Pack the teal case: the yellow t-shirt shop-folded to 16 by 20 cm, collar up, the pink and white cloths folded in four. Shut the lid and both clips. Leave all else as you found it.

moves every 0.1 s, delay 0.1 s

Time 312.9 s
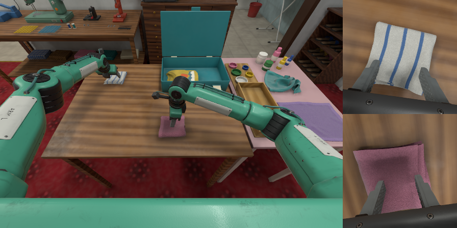C552 R503648354488599500500500600050e594602317 L408648445499585553600500500067e406574327 E500552

hold
R501503500 L502501497
R501506500 L502503498
R501508500500499500500 L501505498
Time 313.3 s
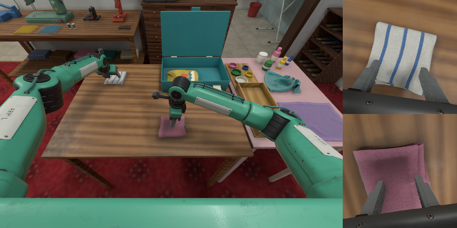C552 R503649354488599500500500600050e594603316 L408650446499585553600500500067e407575327 E500552

R500508501 L501505498499500500500
R500508501 L501505498
R501506500 L502504497
R501503500500500500497 L501501497
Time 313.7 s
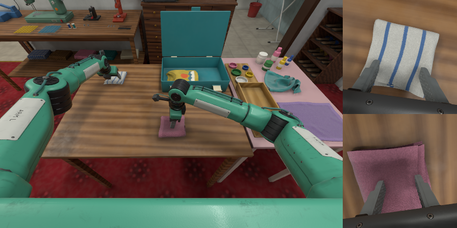C552 R503653355488599500499500600050e594604316 L408653446500586551600500500067e412578328 E500552

hold
L501498497500500500497
L501498496500500500508
L502498496
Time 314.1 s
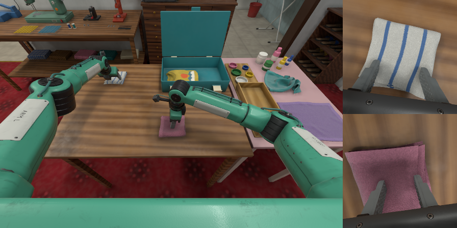C552 R503653355488599500499500600047e594604316 L408653446500586551600500500064e413578328 E500552

L501497497501500500500
R500500499500500500503
hold
R501499499500500500497
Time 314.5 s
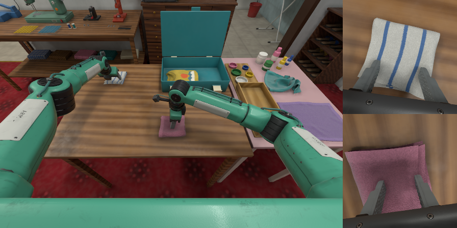C552 R503653355488599500499500600050e593604316 L408653446500585552600500500065e412578328 E500552

R501499498
hold
hold
hold
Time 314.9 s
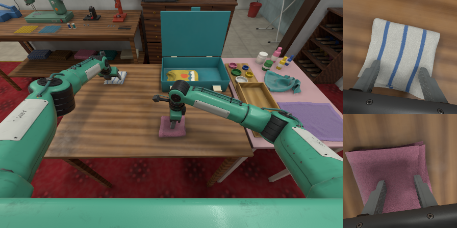C552 R503653355488599500499500600047e594604316 L408653446500585552600500500065e412578328 E500552

L501497495
R500499499500500500503
R500499499
R501499500500500500497 L501498497
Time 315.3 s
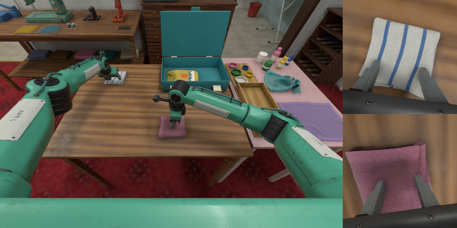C552 R503653355488599500499500600050e594604316 L408653446500585552600500500065e410578327 E500552

R501500500
hold
hold
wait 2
R500500499500500500503
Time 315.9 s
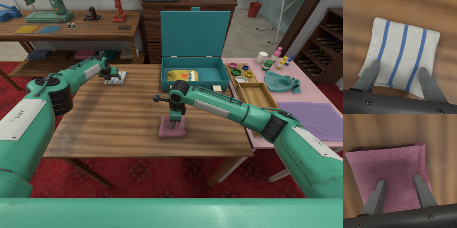C552 R503653355488599500499500600047e593604316 L408653446500585552600500500065e411578328 E500552

R500501499
R501502499
R501502499
R501502499
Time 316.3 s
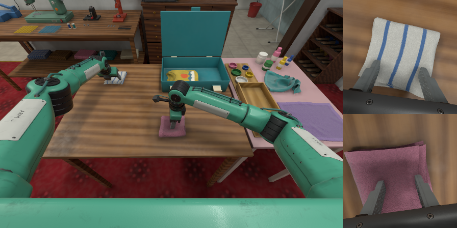C552 R503654355488599500499500600050e593605316 L408653446500585552600500500065e411578328 E500552

hold
hold
R502501496
R504501492
R507501488
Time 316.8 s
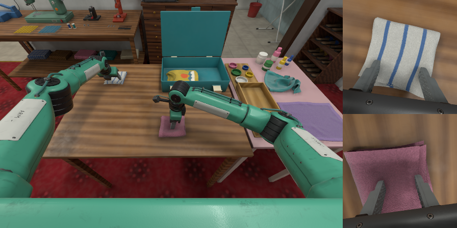C552 R504654354488599500499500600050e594605315 L408653446500585552600500500065e411578327 E500552

R509501484
R511502481
R513502479500500500500
R514501477
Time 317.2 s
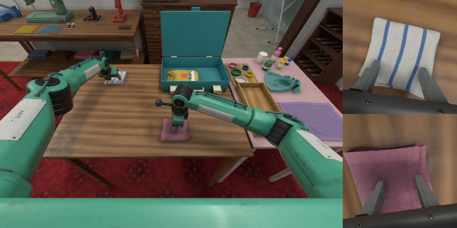C552 R507654348488599500499500600050e600606312 L408653446500585552600500500065e411578328 E500552

R515501475
R515502474
R515502474
R515502475
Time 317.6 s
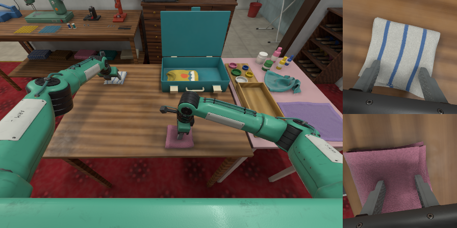C552 R513655338488599500499500600050e608608307 L408653446500585552600500500065e411578328 E500552

R515502476
R513502477
R511502479
R510502482
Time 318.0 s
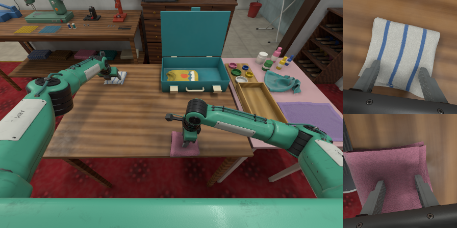C551 R518655329488599500499500600050e614608302 L408653446500585552600500500065e411578328 E500552

R509502485
R506502490500500500500
R503502494
hold
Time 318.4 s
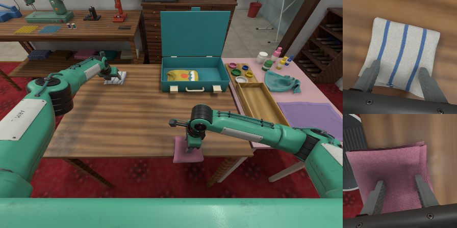C551 R521655324488599500499500600050e617608300 L408653446500585552600500500065e411578328 E500552

hold
R501501499
hold
L500499497
L500500498
L501501498
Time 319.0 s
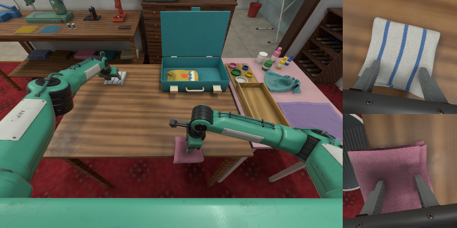C551 R521654324488599500499500600050e617608300 L408653446500585552600500500065e412579328 E500552

L501500497
hold
hold
L501499497
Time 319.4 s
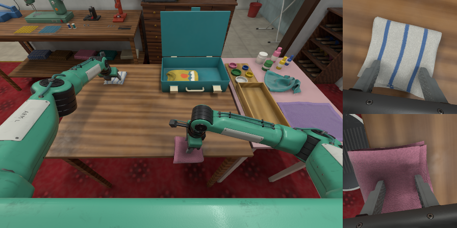C551 R521654324488599500499500600050e617608300 L408654446500585552600500500065e413579328 E500552

L501500497
hold
L501500496
L501500496
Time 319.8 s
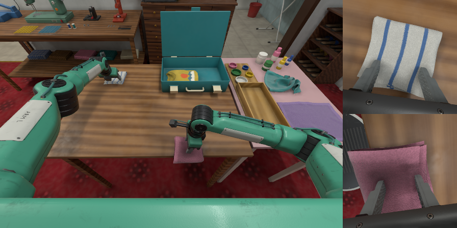C551 R521655324488599500499500600050e617608300 L408654446500585552600500500065e414580328 E500552

L501501497
L501501497
R501502499
hold
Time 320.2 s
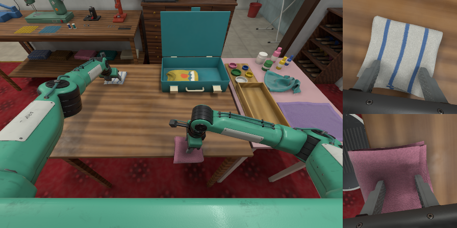C551 R521655324488599500499500600050e616608300 L408655447500585552600500500065e416581329 E500552

hold
L501500495
L503501492499500500500
L505501487
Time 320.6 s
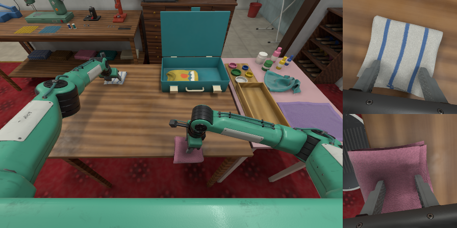C551 R521655324488599500499500600050e617608300 L408655446500585552600500500065e413580328 E500552

L507502483498500500500
L508503480
L510504478497500500500
L511505476496500500500
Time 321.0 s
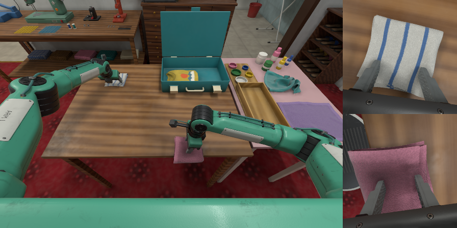C551 R521655324488599500499500600050e617608300 L411655439500586550600500501065e400574325 E500552

L512506474496500500500
L513507471496500500500
L513507469496500500500
L515508467495500500500
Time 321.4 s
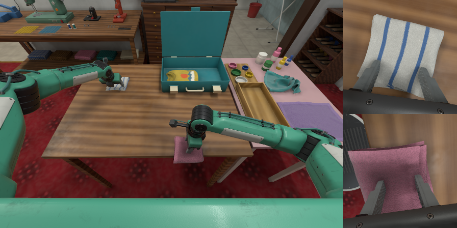C551 R521655324488599500499500600050e617608301 L417655428500588547600500501065e391568322 E500552

L516509464495500500500
L517509462494500500500
L517509461494500500500
L518509460494500500500
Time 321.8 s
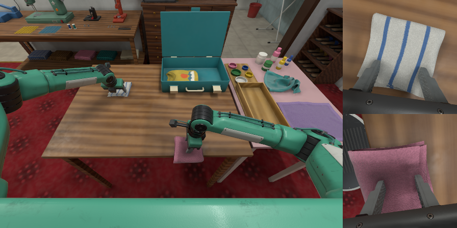C551 R521655324488599500499500600050e617608301 L423655415499590543600500501065e384564318 E500552

L518509457494500500500
L518508455493500500500
L519508456493500500500
L520508456494499500500
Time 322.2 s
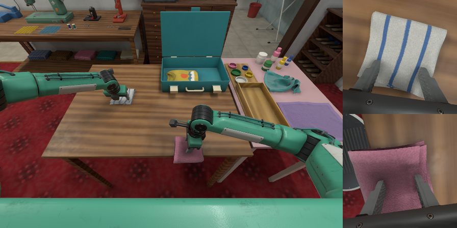C551 R521655324488599500499500600050e617608301 L431655398499593537600500502065e378561315 E500552

L520507455494499500500
L520507453493500499500
L520506453493500499500
L520505454494500500500
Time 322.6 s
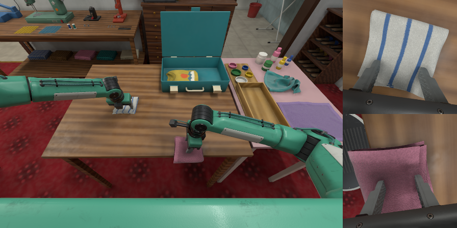C551 R521655324488599500499500600050e617608301 L439655380500595530600500502065e375561312 E500552

L520504455494500500500
L520503455494500500500
L520503456494499499500
L520502457495499499500
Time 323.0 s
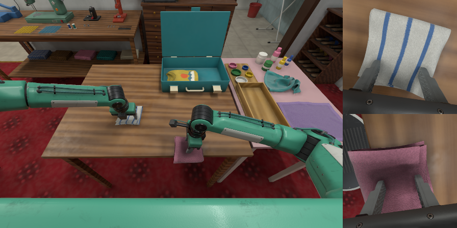C551 R521655324488599500499500600050e617608301 L448655362500597523600500503065e374562311 E500552

L519501459495500500500
L519500460495500500500
L518500463495500499500
L516499464496500499500
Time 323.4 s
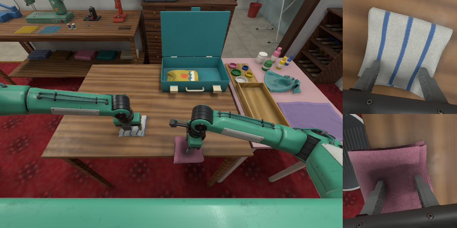C551 R521655324488599500499500600050e617608301 L455655346500599517600500503065e374564311 E500552

L515499466496500500500
L515499468496500500500
L514498471497500500500
L513498473497500500500
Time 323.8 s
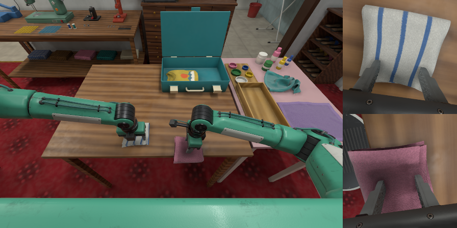C551 R521655324488599500499500600050e617608301 L462655333500599512600500503065e376566312 E500552

L512500475497500500500
L511501478497499500500
L509501480
L508501482498500500500
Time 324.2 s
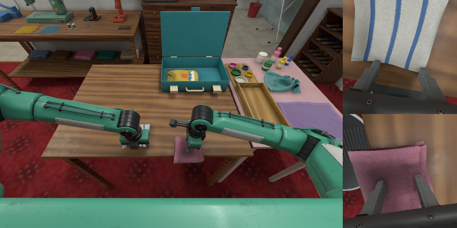C551 R521655324488599500499500600050e617608301 L466655322500600508600500504065e379569314 E500552

L507502484
L506502488499500500500
L503501493
hold
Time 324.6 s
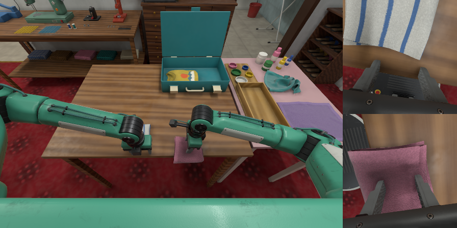C551 R521655324488599500499500600050e617608301 L468656318500600506600500504065e381571315 E500552

hold
L501499499
R501501499
R501496501502500500500 L500497499500503500500
R502491502505499500500 L500494499500506500497
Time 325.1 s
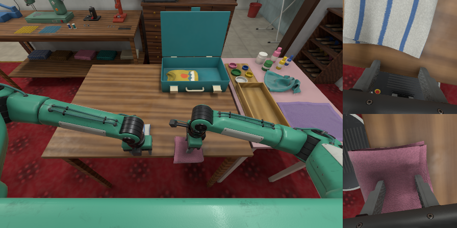C551 R521654324488599501499499600050e617608301 L468656318500600506600500502065e381571315 E500552

R504487503508499501497 L500491499500508500500
R504485503509499502500 L500489500500510500500
R505487503509499502500 L500489500500511500500
R505491503510499501504 L499490500500512500500
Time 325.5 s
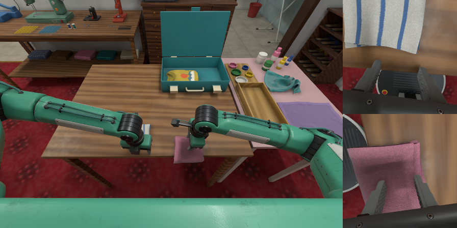C551 R523649325485598513497487599047e620606300 L468652318501600506599500488062e380568315 E500552

R507494503511499501500 L499491501500513500500e499488501
R509496502512499502500 L499493501500514500496
R511498501513499502500 L499495502500515500500
R513499500514499502506 L498496504499516500500
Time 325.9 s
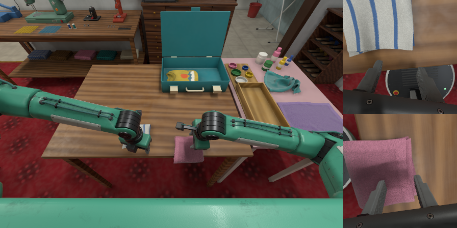C551 R526647327483594529496470595051e626605295 L468649319502600506595500467058e379564315 E500552

R514498500515498502500 L496496506499517500500
R515497499516498502500 L496496508500517500496
R516496498516499502500 L496497510500518500500
R516497497516499502500 L496498511500518500500e498489500
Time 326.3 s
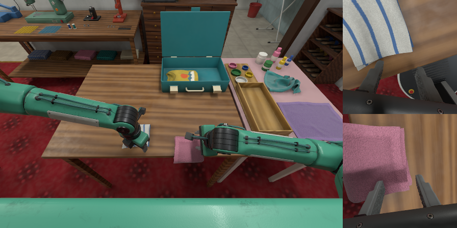C551 R534646327479583552496446584053e635604285 L466648323503600504581500441054e378560314 E500552

R515497497516498503500 L495497513500519500500
R514497495516498503504 L495497514500519500496
R514498492516498502500 L495498514500518500500
R514499489516498502500 L495499514500518500500
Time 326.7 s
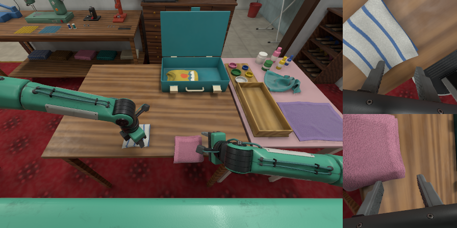C551 R539645325474569567495430571057e644602272 L464647329504600503564500423050e377556314 E500552

R514500486516499502500 L495499512500518500500
R514502483516499502500 L496499512500518500497
R511503483515498502500 L497500510500517500500
R510504483515498502503 L497502510500517500500
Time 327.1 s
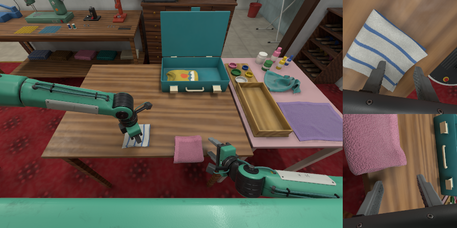C551 R544646318470552580496415553057e650600257 L463647334505600502541500409047e377555314 E500552

R507505485514499502500 L497503510500516500500e503496503
R504506487513499502500 L497503509500515500500
R502509491512499502500 L497503508500514500500
R501512492510499501500e497507495 L498504507500512500497
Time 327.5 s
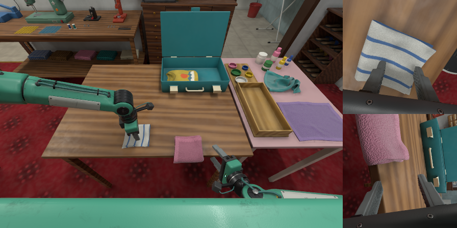C551 R547650313468535588498407536060e651602249 L461648339505600500519499402047e378554315 E500552

R499514494509499501500 L499504507501511500500
R499515495508499501500 L499504506501510500500
R499516495507499501500 L498503504500509500500
R500513496505499501500 L498502503500507500500
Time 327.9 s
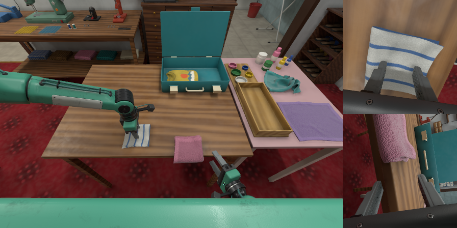C551 R547656311466523591499403524060e649606248 L461650341505600500504500400044e379555315 E500552

R499508498503500501500 L499501502500504500500
R500502499501500500500
hold
hold
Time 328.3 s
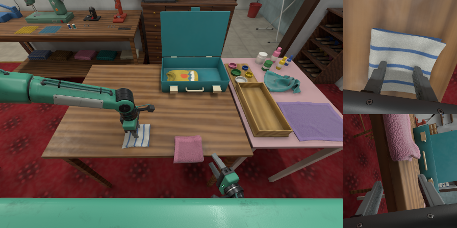C551 R547659310465521591500402522060e648607247 L461651342505600500500500400044e379555315 E500552

hold
hold
R499499500 L499500500
R498499500 L498501502
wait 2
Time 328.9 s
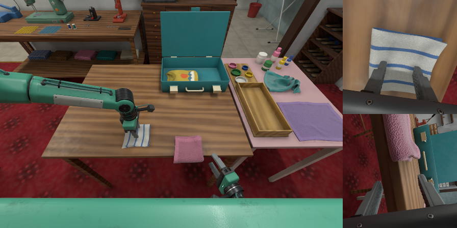C551 R546658310465521591500402522060e648608247 L460651343505600500501500400044e379556315 E500552

L500499499
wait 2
L500501499
L500503499
L500505499
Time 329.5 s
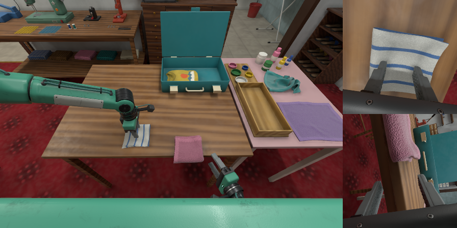C551 R546658310465521591500402522060e648608247 L460652343505600500500500400044e379556315 E500552

L500506499
L500506498
L500504499
L500502499501500499500
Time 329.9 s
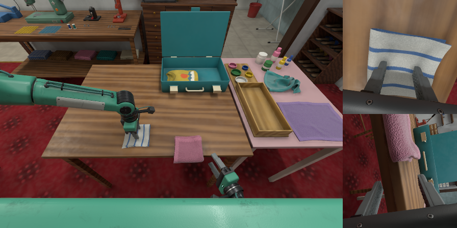C551 R546658310465521591500402522060e648608247 L461654343505600500500500400044e380558316 E500552

hold
L499499499500500500500
hold
hold
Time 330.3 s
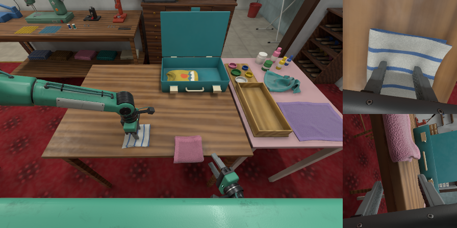C551 R546658310465521591500402522060e648608247 L461655343505600500500500400044e379558316 E500552

L500500499
L500501499
hold
L500501499
L500501499500500500497
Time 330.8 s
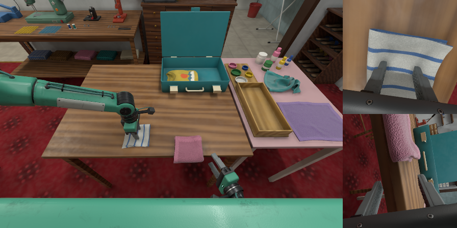C551 R546658310465521591500402522060e648608247 L461655343505600500500500400044e380558316 E500552

L500502499500500500509
hold
L499501499
L499502499
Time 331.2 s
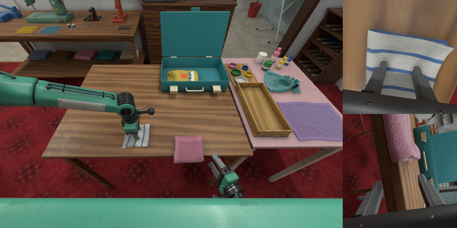C551 R546658310465521591500402522060e648608247 L461656343505600500500500400043e380559316 E500552

hold
L500501496
L501501493
L502501489
